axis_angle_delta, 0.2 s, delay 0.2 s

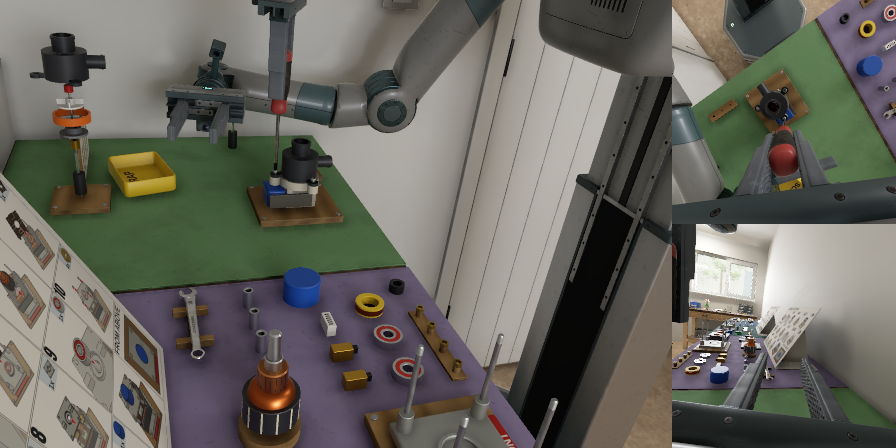R 654 -156 152, 26 97 0, 97 -26 0, 50. L 518 -184 214, 0 0 -100, 43 90 0, 29. Base. Camera 734 712 484, -31 -82 -48, -95 30 10

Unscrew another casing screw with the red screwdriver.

right position: 0.0 0.0 0.0
left position: 0.0 0.2 -0.6; rotation: 0.00 0.00 1.00 49.4; gripper: 0.1
base: 0.0 0.0 0.0
